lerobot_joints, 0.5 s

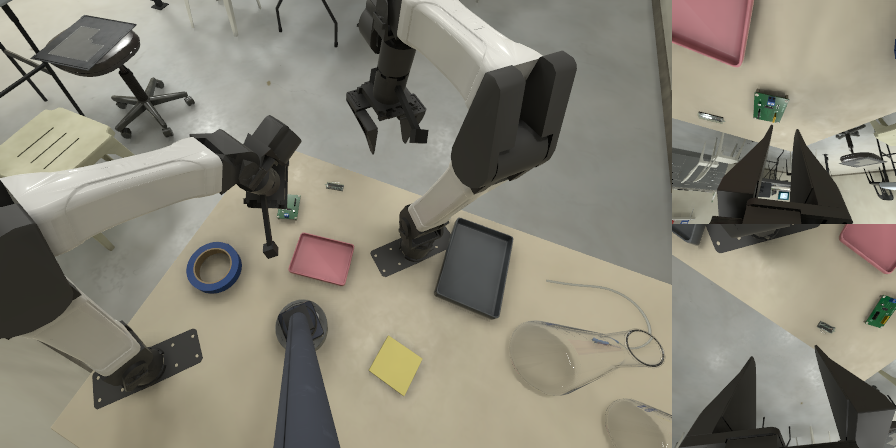R joints -3 -11 104 85 89 -2, 242 -306 165, 4 2 -100, 1 100 2, 75. L joints 64 15 101 42 109 35, 260 -38 68, 45 -17 -88, 42 91 4, 28. Camera -102 -26 626, 42 -19 -89, -41 -91 0
{"right_j1.pos": -2.6, "right_j2.pos": -11.2, "right_j3.pos": 104.2, "right_j4.pos": 84.8, "right_j5.pos": 88.8, "right_j6.pos": -1.9, "right_grip.pos": 100, "left_j1.pos": 64.1, "left_j2.pos": 14.7, "left_j3.pos": 101.3, "left_j4.pos": 42.0, "left_j5.pos": 109.2, "left_j6.pos": 34.7, "left_grip.pos": 37}

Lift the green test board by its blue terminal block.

{"right_j1.pos": -2.6, "right_j2.pos": -11.2, "right_j3.pos": 104.2, "right_j4.pos": 84.8, "right_j5.pos": 88.8, "right_j6.pos": -1.9, "right_grip.pos": 100, "left_j1.pos": 67.5, "left_j2.pos": 12.6, "left_j3.pos": 113.5, "left_j4.pos": 23.4, "left_j5.pos": 114.3, "left_j6.pos": 28.1, "left_grip.pos": 37}
